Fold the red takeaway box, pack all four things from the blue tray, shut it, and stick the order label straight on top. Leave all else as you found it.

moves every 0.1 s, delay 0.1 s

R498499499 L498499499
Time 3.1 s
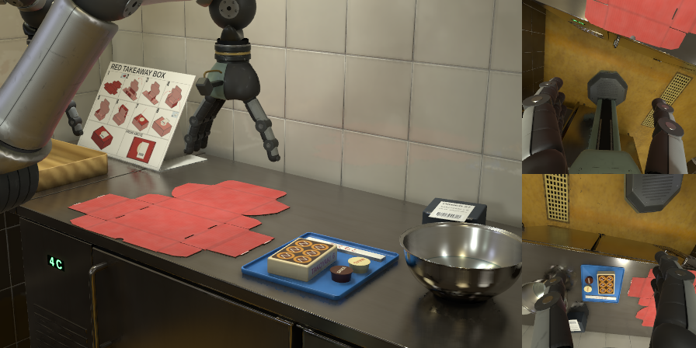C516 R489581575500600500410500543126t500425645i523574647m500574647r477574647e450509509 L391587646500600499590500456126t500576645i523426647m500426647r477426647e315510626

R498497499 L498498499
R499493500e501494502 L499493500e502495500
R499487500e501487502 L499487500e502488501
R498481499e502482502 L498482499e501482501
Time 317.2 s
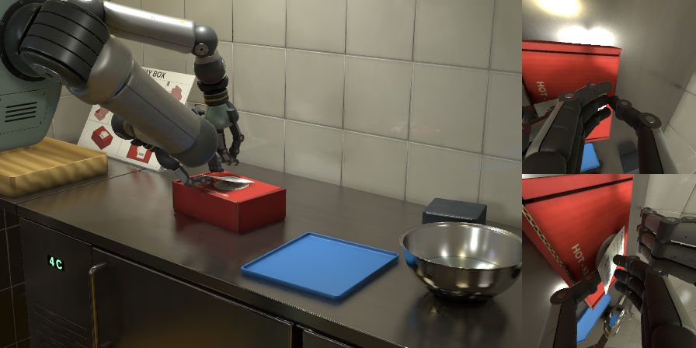C516 R468630703577559524545422544013t500484645i523515646m500515646r477515646e466586610 L481626724519598509570480569000t500508644i523495645m500493647r477498646e399533689

L511505483501500501500
L510506483501500502500t500498500
L509505484501499502500
L505502490
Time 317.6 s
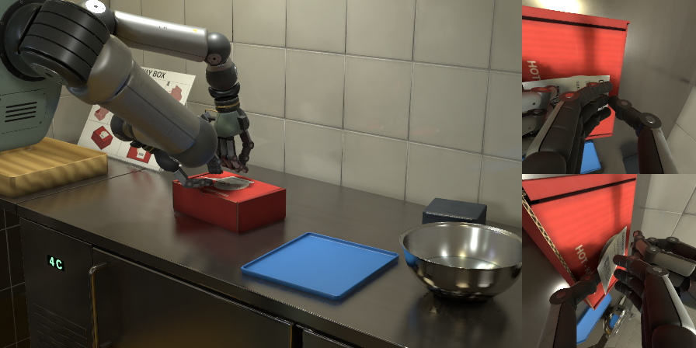C516 R468631703577558525545422544014t500483645i523515646m500515646r477515646e466587610 L487629718517598510570481569000t500508644i523495645m500493648r477498646e407538679

L499500496
L496499499
hold
R499499499 Lt500498499
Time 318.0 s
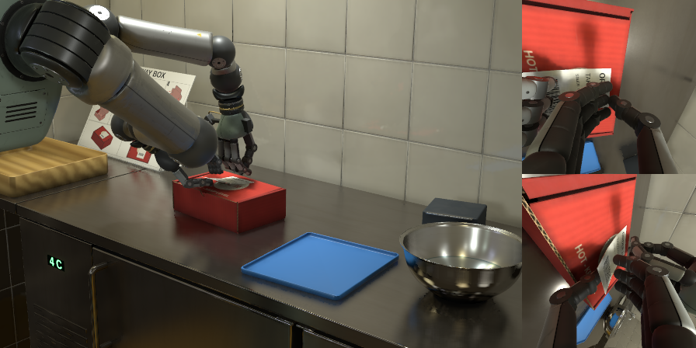C516 R468631703577558525545422544014t500483645i523515646m500515646r477515646e466587610 L488629716516598511570481569000t500508645i523495645m500493648r477498646e410541674

hold
hold
L496498498
hold
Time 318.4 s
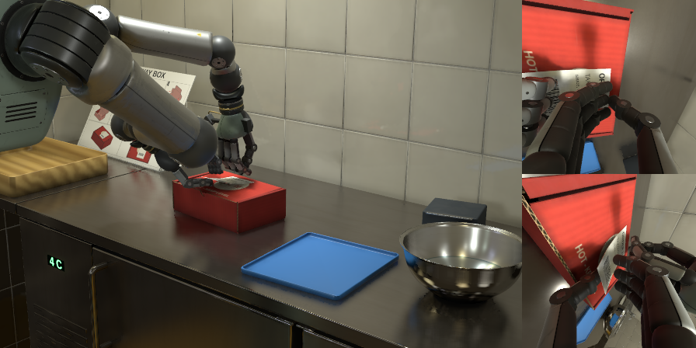C516 R468631703577558525545422544014t500483645i523515646m500515646r477515646e466587610 L488629716516598511570481569000t500507644i523495645m500493648r477498646e410540674

hold
hold
hold
L495502496500500501500
L492506495500500502500
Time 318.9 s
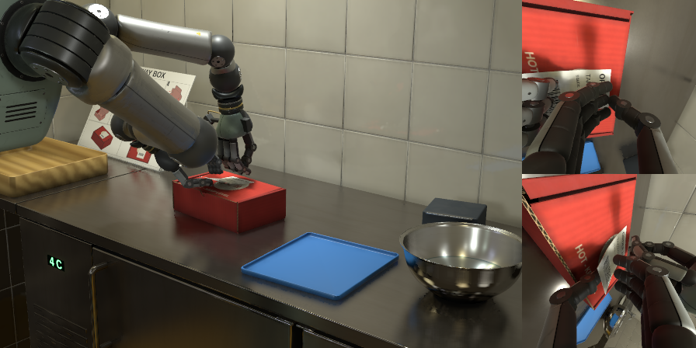C516 R468631703577558524545422544014t500483645i523515646m500515646r477515646e466587610 L488629716516598511570481569000t500507644i523495645m500493648r477498646e409540675

Rt500500501 L492507495499500502500
L494505497499500502500
L496504497
L497504497
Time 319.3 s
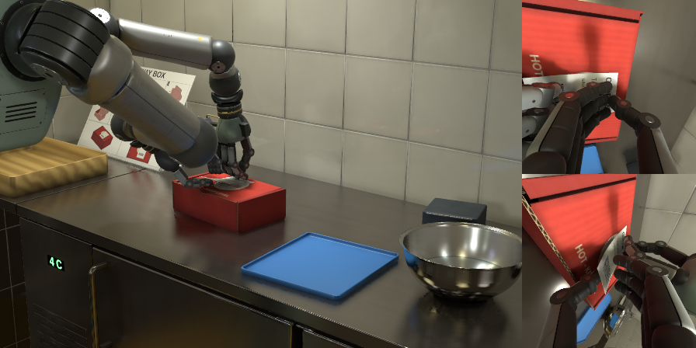C516 R468631703577558524545422544014t500483645i523515646m500515646r477515646e466587610 L486632715513599510570484569000t500507644i523495645m500493648r477498646e410542673

L496504498
L496505499
Rt500500499 L497505499m500503499
L497506499
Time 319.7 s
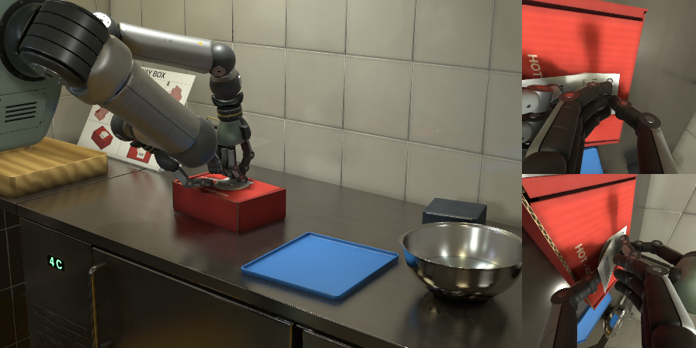C516 R468631702577558525545422544014t500483646i523515646m500515646r477515646e466586610 L486634715513599510570484569000t500508645i523495645m500494647r477498646e411544672

Lt500498499
L497506499m500502500
hold
Lt500499499
Rt500501499 Lm500501500
hold
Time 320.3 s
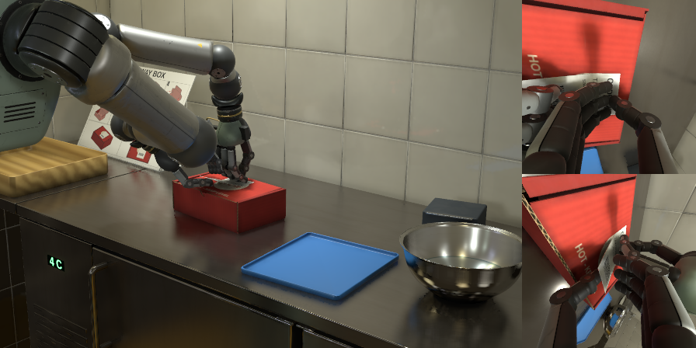C516 R468631702577558525545422544014t500483645i523515646m500515646r477515646e466586610 L486634715513599510570484569000t500508644i523495645m500495646r477498646e411545671

hold
R498499499
R497499498
R496499496
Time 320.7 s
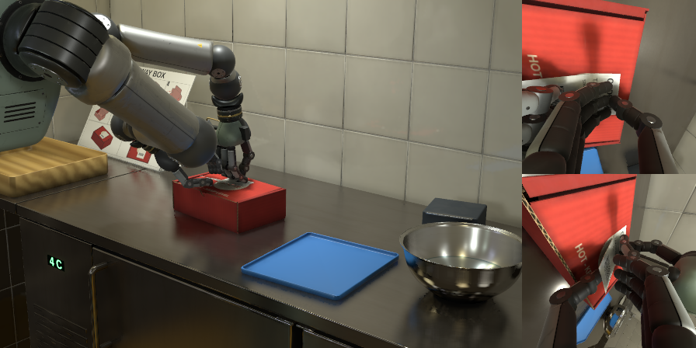C516 R468631702577558525545422544014t500483645i523515646m500515646r477515646e466587610 L486634715513599510570484569000t500509644i523495645m500494646r477498646e411545671

R495499495
R494499495
R493498494
R492498494 Lm500501501
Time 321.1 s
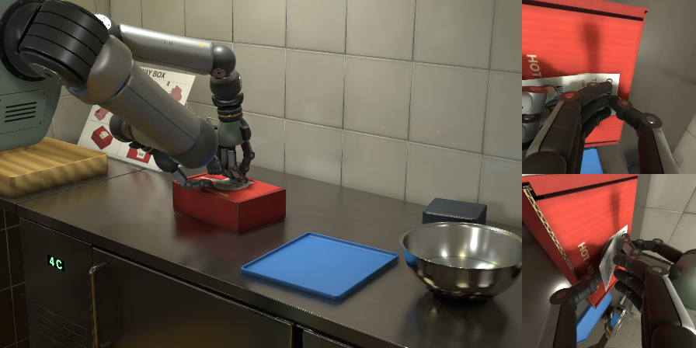C516 R467631701577558525545422544014t500483645i523515646m500515646r477515646e467587609 L486634715513599510570484569000t500509644i523496645m500494646r477498646e411545671

R495499495t500499500 Lt500499499
R496499496 Lm500500501
R496499496 Lt500499499
hold
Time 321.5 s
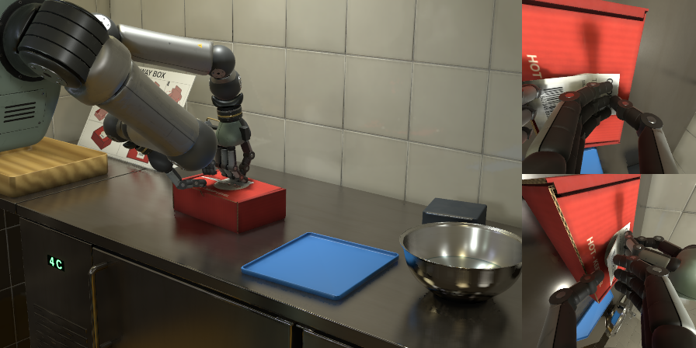C516 R464630699577558525545422544014t500483644i523515646m500515646r477515646e466588608 L486634715513599510570484569000t500509644i523496645m500495646r477498646e411545671

R499500499 Lm500499501
hold
hold
Lr500499500
hold
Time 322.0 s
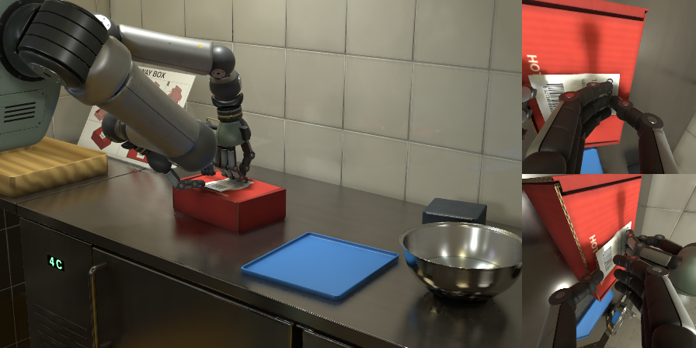C516 R464630698577558525545422544014t500483644i523515646m500515646r477515646e466588608 L486634715513599510570484569000t500509644i523496645m500495645r477498646e411545671

hold
R500500501 Li500499501
hold
hold
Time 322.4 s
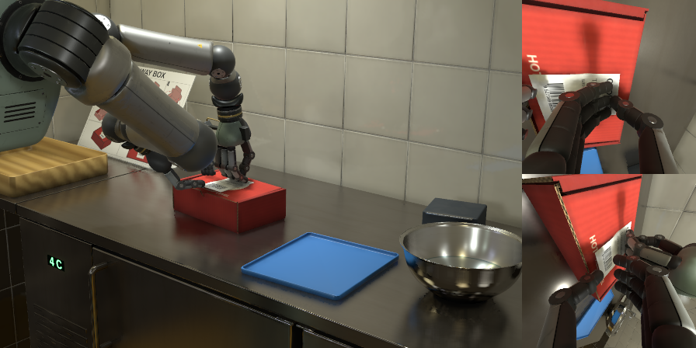C516 R464631699577558525545422544014t500483644i523515646m500515646r477515646e466588608 L486634715513599510570484569000t500509644i523496645m500495645r477498646e411545671

hold
R496494492501499501500t500499500i500502500m500502500r500502500
R491489484502497502500t500497500i500503500m500503500r500503500
R490487480502495502500i500503500 Lt500499499
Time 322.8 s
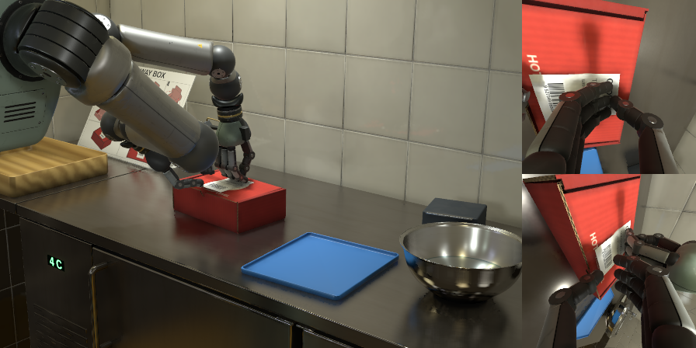C516 R463629697576559526545422544015t500483644i523516646m500516646r477516646e467588607 L486634715513599510570484569000t500509644i523496645m500495645r477498646e411545671

R492488477502493503500m500502500r500502500
R499488471503491504500t500497500i500503500m500503500r500503500
R507488464503489505500e527510453 L496505499t500499500
R515488458503488505500t500496500i500504500m500504500r500504500 L493505500
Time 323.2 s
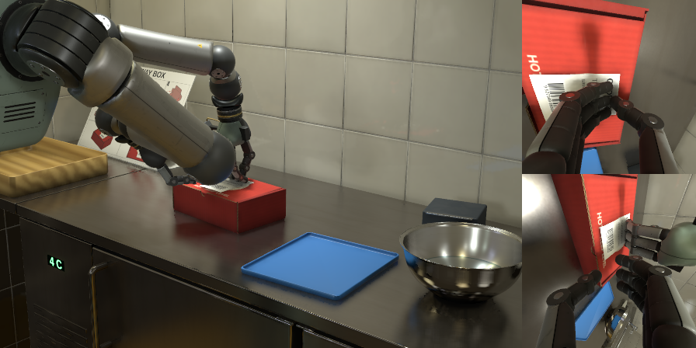C516 R461623685569562538544423546021t500480644i523519646m500519646r477519646e476591596 L486634715513599510570484569000t500510643i523496645m500495645r477498646e411545671

R520488454503488506500t500498500i500502500 L489504500
R523488455503488506500t500496500i500504500m500504500r500504500 L486504500
R524489458503488505500t500498500i500502500m500502500r500502500 L486503498
R523489462502490503500t500496500i500504500m500504500r500504500 L485503497499500501500m500497501
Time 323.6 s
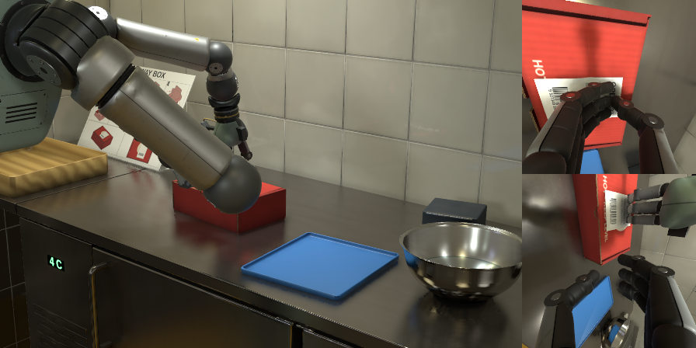C516 R470618666555565552542425550028t500476645i523522646m500523646r477523646e487594567 L484634715513599510570483569000t500511644i523498645m500497645r477498645e408541677

R522490467500492501500t500498500i500502500m500502500r500502500 L486503496
R520492475500494500500t500496500i500503500m500503500r500503500e464525452 L488503495t500499499
R518493480500496500500e452530467 L490503495
R516493483499497500500i500502500 L491502495
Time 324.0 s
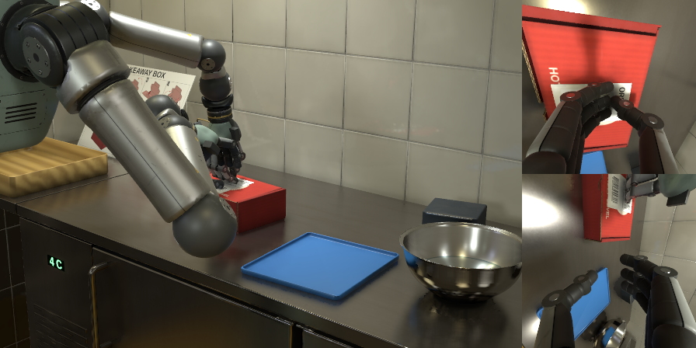C516 R480615653546566559538425554034t500473645i523525646m500525646r477525646e478602538 L480634713513599510570484569000t500510644i523497645m500496645r477499645e403538684

R514496486499498499500 L492502496m500497502
R507499493e476510499 Le499506501
R502499499e508496499
R503499500t500499500i500501500m500501500r500502500e502499503 L498502499
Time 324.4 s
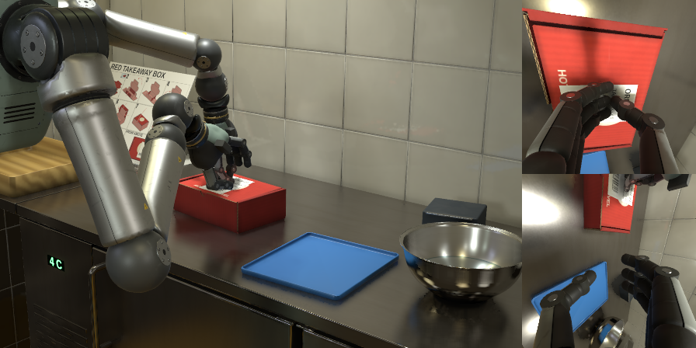C516 R484613648545567560536426556037t500472645i523527646m500526646r477526646e453615533 L478634712513599510570484569000t500511643i523497645m500496645r477498645e401538687

R507497496500499500500e462515513 L496503497t500498500m500498501
R509496491500498500500r500501500 L494503496
R510496489499498500500m500501500 L493503495
R513497488e426507550 L493502495
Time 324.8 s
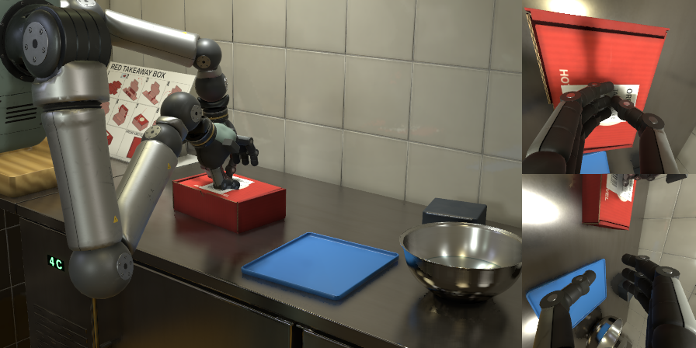C516 R488612646543567561535426557038t500471645i523527646m500527646r477528646e436620539 L477634712513599510570484569000t500511644i523498645m500496645r477499645e400537688

R513499488499499500500e440498552 L494502495
R508501491e469496532 L492502492
R503500496500500500500e496499508 L489502488
Re507501497 L487502485
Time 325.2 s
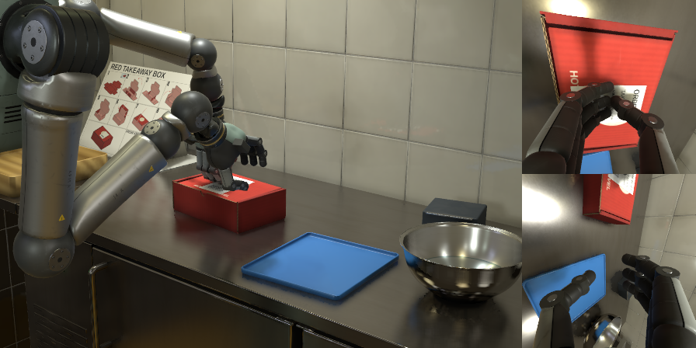C516 R492612642542568561534426558039t500471645i523527646m500528646r477528646e409621559 L475634709513599510570484569000t500510644i523498645m500496645r477499645e398536690

L487502484
R499500499 L486502483
L487502484
L491502489
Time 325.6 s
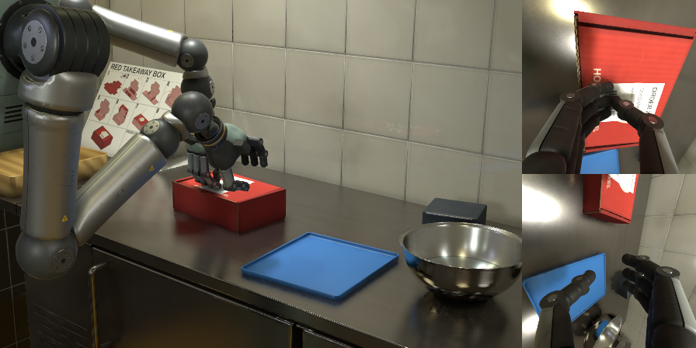C516 R492612642542567561534426558039t500471645i523527646m500528646r477528646e410621558 L470634703513599510570484569000t500510644i523497645m500496645r477498645e393535695

hold
hold
hold
L502502493
L505502488
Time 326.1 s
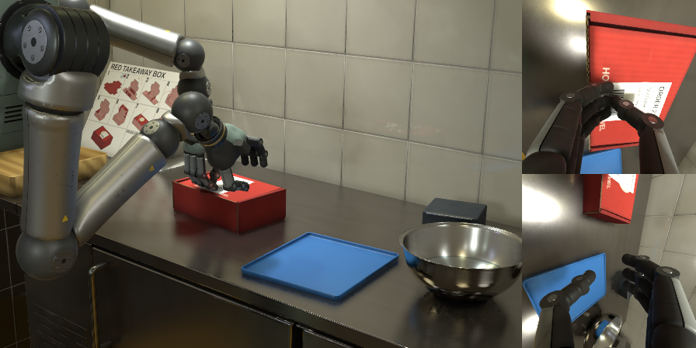C516 R492612642542567561534426558039t500471645i523527646m500528646r477528646e410621558 L469634701513599510570484569000t500510644i523497645m500496645r477498645e391535696

L508502487
L509501491
L509501497
L510501503500501499500m500499501
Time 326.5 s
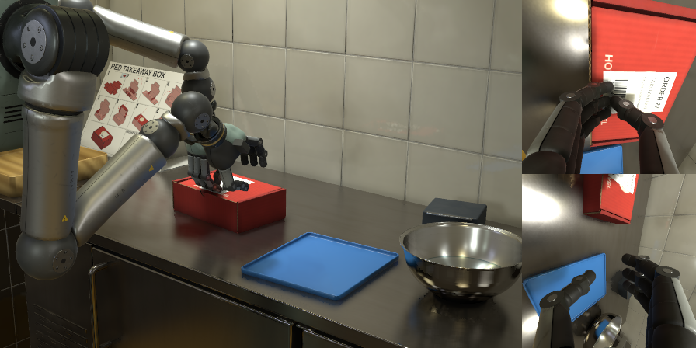C516 R492612642542567561534426558039t500471645i523527646m500528646r477528646e410621558 L472634698512599510570484570000t500510644i523497645m500495645r477498646e394535693

L512502509
L513502514501500499500t500491496i500503499m500504499r500504499
L514502517t500483491i500507497m500509497r500508496
L514502518501500499500t500482490i500508496m500509496r500509496
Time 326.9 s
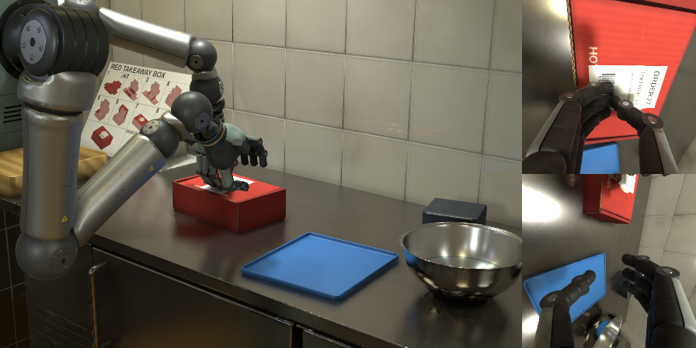C516 R492612642542567561534426558039t500471645i523527646m500528646r477528646e410621558 L477634701513599510570484569000t500509644i523496645m500494645r477498646e399536689

L514501517t500491495i500503499m500506499r500503499
L513502516501500498500t500499499i500496502m500503500r500496502
L514503516t500505502i500492504m500501501r500492504
L514503516502500497500t500504501
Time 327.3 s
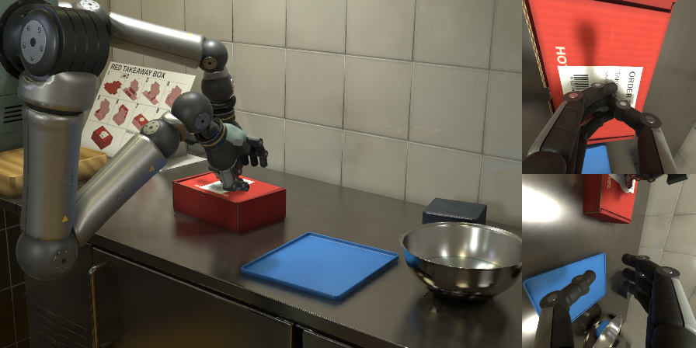C516 R492612642542567561534426558039t500471645i523527646m500528646r477528646e410621558 L483634708514598511570482569000t500505642i523501643m500493646r477504643e404539682

L514503513502500497500i500496501m500500501
L511502512502500497500e513518474
L507501510t500492496i500502499m500503499r500503498e505510488
L500502510t500484492i500507497m500508497r500508496
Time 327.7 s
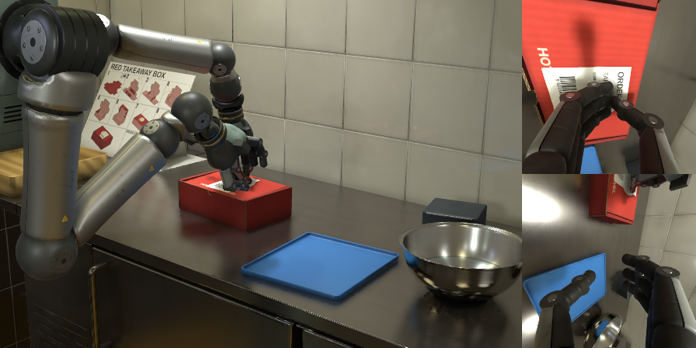C516 R492612642542567561534426558039t500471645i523527646m500528646r477528646e410621558 L489634714517598513569479569000t500510643i523496645m500494645r477498646e411546671

L492502510t500481489i500509496m500510496r500510495
L487501510t500489494i500504498m500506498r500505498
L487496508500500499500t500497498i500498501m500503499r500498501
L489489504499500499500t500501500i500494503m500502500r500494503
